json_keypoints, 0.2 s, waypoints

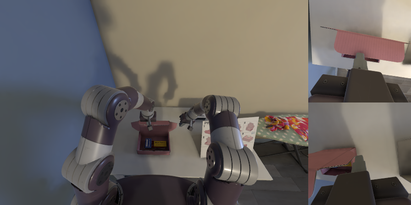R 505 -195 966, 17 27 -95, 5 -96 -27, 0. L 445 42 1059, 18 -1 -98, 0 -100 0, 0. Base. Camera 25 0 1650, 73 1 -69, 2 -100 0
{"right": {"points": [484.7, -227.8, 1079.3, 504.7, -185.4, 968.4, 505.6, -204.6, 963.0]}, "left": {"points": [423.0, 42.8, 1176.8, 444.7, 32.2, 1058.8, 444.8, 52.2, 1058.8]}, "base": [0.0, 0.0, 0.000]}

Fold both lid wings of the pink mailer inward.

{"right": {"points": [485.0, -227.7, 1079.1, 505.0, -185.4, 968.2, 505.9, -204.6, 962.8]}, "left": {"points": [432.7, 69.1, 1203.0, 454.3, 57.5, 1085.1, 454.4, 77.5, 1084.9]}, "base": [0.1, 0.0, 0.000]}
